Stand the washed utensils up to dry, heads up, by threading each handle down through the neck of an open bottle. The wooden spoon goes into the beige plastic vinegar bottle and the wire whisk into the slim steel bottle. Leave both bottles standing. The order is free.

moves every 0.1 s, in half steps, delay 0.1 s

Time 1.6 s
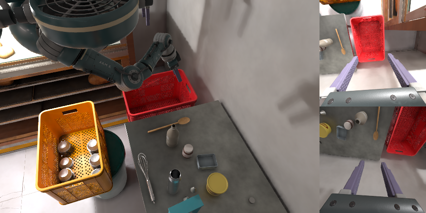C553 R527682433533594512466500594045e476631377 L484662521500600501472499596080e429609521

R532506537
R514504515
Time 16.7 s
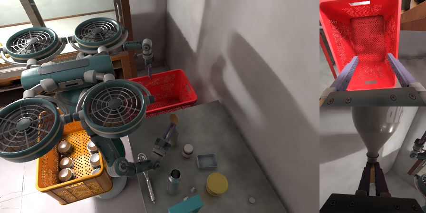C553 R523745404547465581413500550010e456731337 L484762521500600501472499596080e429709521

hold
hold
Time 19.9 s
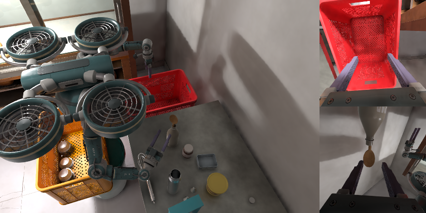C553 R509744389545480587412504546050e429740338 L484762521499600501472499596080e429709521

R458538478439482512500e490424436
R466530472438482510500e500428446
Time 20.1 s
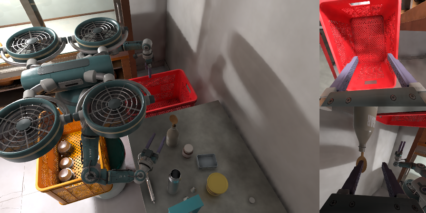C553 R502750387540501592409508540050e425733331 L484762521499600501472499596080e429709521

R469528464437482509500e506424453
R471526459436482507500e508428462
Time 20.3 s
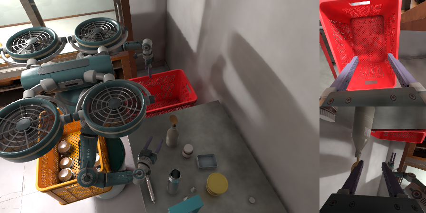C553 R499753384534523591406513532050e425725325 L484762521500600501472499596080e429709521

R472524453437480504500e506450477
R474524448438480501500e502476490
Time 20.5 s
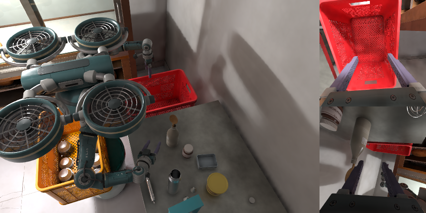C553 R496756380527544586404516522050e426717321 L484762521500600501472499596080e429709521

R476526443437482500500e501496497
R479530439437484498500e501506502
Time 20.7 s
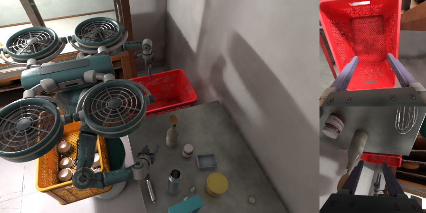C553 R493758375521562575403519511050e426714319 L484762521500600501472499596080e429709521

R481534434436484496500e502508504
R484540427437482493500e500510504
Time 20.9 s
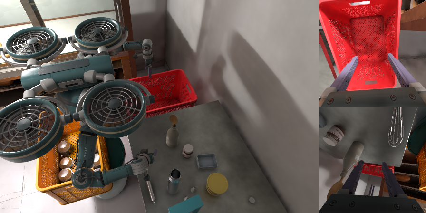C553 R491761369517578561402521501050e426715320 L484762521500600501472499596080e429709521

R485548425438482493500e496510504
R488560426443484493500e490516507
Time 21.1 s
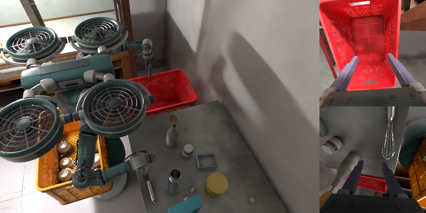C553 R489765361516589543403522490050e426716320 L484762521500600501472499596080e429709521

R489564432452488493500e486512507 L500500500
R494560447463490494500
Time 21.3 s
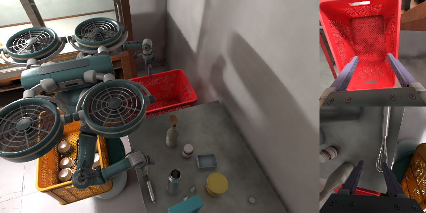C553 R487771353517596524405522479050e425717321 L484762521500600501472499596080e429709521

R497550462475492495500
R499526480
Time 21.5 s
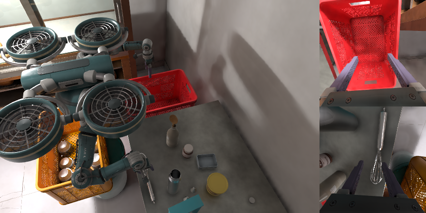C553 R487777348518598512406521473050e424718321 L484762521500600501472499596080e429709521

R499508494
hold
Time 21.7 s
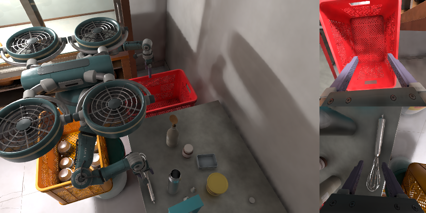C553 R487781345519598507407521470050e423718321 L484762521500600501472499596080e429709521

hold
R498520501498502501492
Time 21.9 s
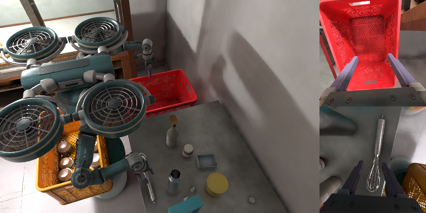C553 R487781345520598507407521470050e423718321 L484762521500600501472499596080e429709521

R496542502
R498558501500502500500
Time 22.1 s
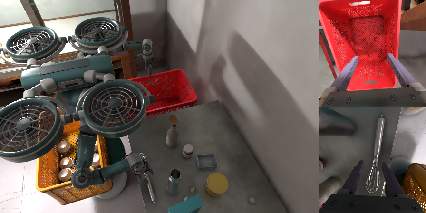C553 R486783345519598506406520471050e423719322 L484762521500600501472499596080e429709521

R498562501
R500554500
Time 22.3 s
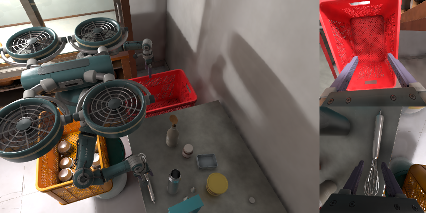C553 R486790345519598506406520472042e423720322 L484762521500600501472499596080e429709521

R500542500
R500524500
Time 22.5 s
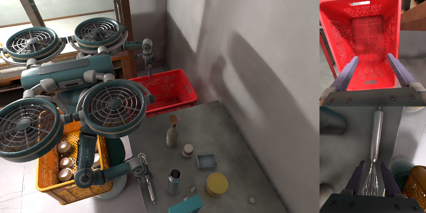C553 R486795345519598507406520472042e424722323 L484762521500600501472499596080e429709521

hold
hold
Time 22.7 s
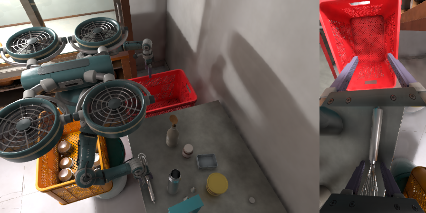C553 R486797345519598506406520472042e424724324 L484762521500600501472499596080e429709521

hold
R500500500499500498460
R500500500500500500460
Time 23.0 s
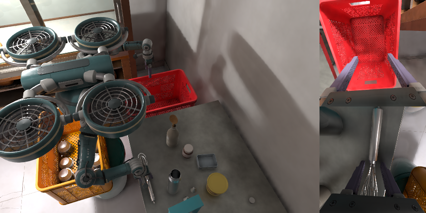C553 R486797345519598506406521472042e424724324 L484762521500600501472499596080e429709521

R500500500500500500460
R502500499500500500463
